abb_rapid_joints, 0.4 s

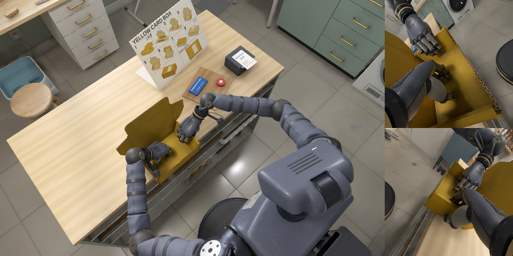R joints 49 30 -59 85 90 -65 -55, 514 -45 893, 0 12 -99, -4 99 12, 18, tips 15 34 123, 21 67 125, 4 67 125, -12 67 121, -28 65 109. L joints 41 30 -44 86 75 -77 -53, 524 112 878, 0 2 -100, -5 100 2, 37, tips 15 -21 125, 21 -73 125, 4 -73 125, -12 -73 122, -27 -75 109. Torso joints 748. Base. Camera 124 260 2025, 34 -28 -90, -66 -75 -1
T_ROB_R: MoveAbsJ [49.4,29.9,-58.8,84.5,89.8,-65.5,-55.2], vmax, fine, tool0;
T_ROB_R: g_MoveTo 18.0;
T_ROB_R: Set_thumb [15.5,34.4,122.7];
T_ROB_R: Set_index [20.7,67.4,125.4];
T_ROB_R: Set_middle [4.4,67.5,125.4];
T_ROB_R: Set_ring [-12.2,67.0,121.2];
T_ROB_R: Set_little [-28.0,65.0,109.3];
T_ROB_L: MoveAbsJ [41.1,29.6,-43.9,85.6,75.3,-77.2,-53.1], vmax, fine, tool0;
T_ROB_L: g_MoveTo 36.6;
T_ROB_L: Set_thumb [15.0,-21.2,124.5];
T_ROB_L: Set_index [21.0,-72.9,125.4];
T_ROB_L: Set_middle [4.4,-72.7,125.1];
T_ROB_L: Set_ring [-12.5,-73.3,121.8];
T_ROB_L: Set_little [-27.4,-75.2,109.1];
Set_torso [748.2];
Set_base [0.0,0.0,0.0];

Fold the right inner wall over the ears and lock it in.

T_ROB_R: MoveAbsJ [49.5,29.8,-58.7,83.8,90.0,-65.7,-55.6], vmax, fine, tool0;
T_ROB_R: g_MoveTo 0.0;
T_ROB_R: Set_thumb [18.3,58.7,112.2];
T_ROB_R: Set_index [20.1,46.3,118.7];
T_ROB_R: Set_middle [4.4,55.5,121.4];
T_ROB_R: Set_ring [-12.5,63.3,120.3];
T_ROB_R: Set_little [-28.0,63.0,109.3];
T_ROB_L: MoveAbsJ [40.9,29.1,-45.0,84.3,73.9,-76.9,-53.3], vmax, fine, tool0;
T_ROB_L: g_MoveTo 42.4;
T_ROB_L: Set_thumb [15.1,-21.1,124.5];
T_ROB_L: Set_index [21.7,-84.5,126.6];
T_ROB_L: Set_middle [4.4,-72.9,125.2];
T_ROB_L: Set_ring [-12.5,-73.2,121.8];
T_ROB_L: Set_little [-27.4,-75.3,109.3];
Set_torso [747.4];
